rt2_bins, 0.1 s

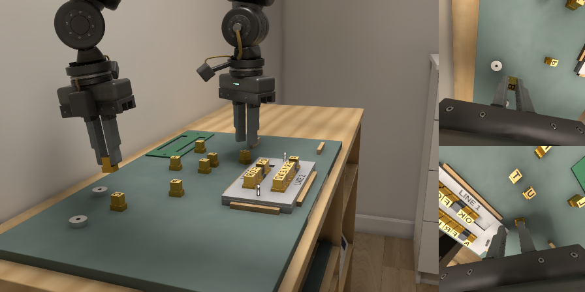R 489 -55 77, 0 1 -100, 90 -43 0, 23. L 634 182 90, -12 -3 -99, -99 -7 12, 15. Base. Camera 165 732 307, 42 -86 -28, -90 -43 -3

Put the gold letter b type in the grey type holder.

0 129 126 127 128 128 125 201 128 128 128 128 128 128 255 128 128 128
